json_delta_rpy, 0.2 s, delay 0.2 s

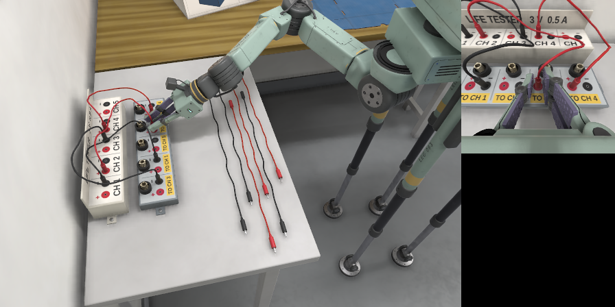R 861 -20 56, 83 7 -56, 9 -100 0, 17. Base. Camera 728 667 772, -7 -61 -79, -99 12 0

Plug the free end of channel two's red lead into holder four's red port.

{"arm": {"position": {"x": -4.1, "y": 0.6, "z": 6.0}, "rotation": {"roll": 0.0, "pitch": 0.0, "yaw": -0.5}, "grip": 0.17}}
